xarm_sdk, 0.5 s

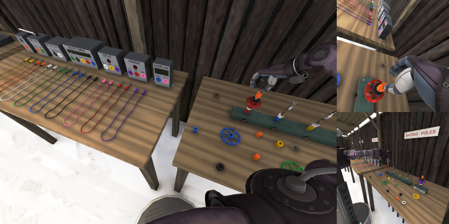R 396 -509 182, 1 0 -100, 97 26 1, 27, tips 13 19 105, 20 59 106, 5 59 105, -8 34 55, -18 34 49. Base. Camera 120 -27 557, 58 -20 -79, -33 -95 0
arm.set_servo_cartesian([396.3, -508.9, 182.4, 179.5, 0.0, 104.9])
arm.set_gripper_position(289)
arm.move_thumb(12.7, 18.8, 104.6)
arm.move_index(20.0, 58.9, 105.5)
arm.move_middle(5.5, 58.6, 105.1)
arm.move_ring(-8.4, 33.6, 55.2)
arm.move_little(-18.5, 33.8, 49.1)
base.move(0.0, 0.0, 0.0)

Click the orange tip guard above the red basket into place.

arm.set_servo_cartesian([396.0, -509.2, 165.6, 179.6, -0.1, 105.0])
arm.set_gripper_position(269)
arm.move_thumb(12.7, 20.7, 104.6)
arm.move_index(19.8, 59.3, 105.7)
arm.move_middle(5.5, 58.5, 105.1)
arm.move_ring(-8.4, 33.6, 55.0)
arm.move_little(-18.3, 33.8, 49.1)
base.move(-0.1, 0.0, 0.0)
